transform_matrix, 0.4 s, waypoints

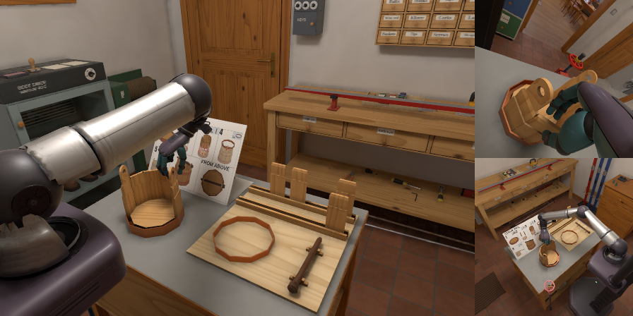R 556 207 160, -4 3 -100, -89 45 5, 24, tips 15 27 124, 23 66 126, 6 66 126, -10 40 65, -22 39 59. Base. Camera -78 -475 669, 74 49 -46, 54 -84 -3
matrix: -0.451 -0.892 -0.036 0.556 -0.893 0.450 0.032 0.207 -0.012 0.047 -0.999 0.160; gripper: 0.024; thumb: 0.015 0.027 0.124; index: 0.023 0.066 0.126; middle: 0.006 0.066 0.126; ring: -0.010 0.040 0.065; little: -0.022 0.039 0.059
base: 0.000 0.000 0.000

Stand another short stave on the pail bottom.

matrix: -0.777 -0.629 -0.019 0.617 -0.629 0.776 0.037 0.133 -0.009 0.041 -0.999 0.226; thumb: 0.015 0.027 0.125; index: 0.023 0.067 0.126; ring: -0.010 0.040 0.066
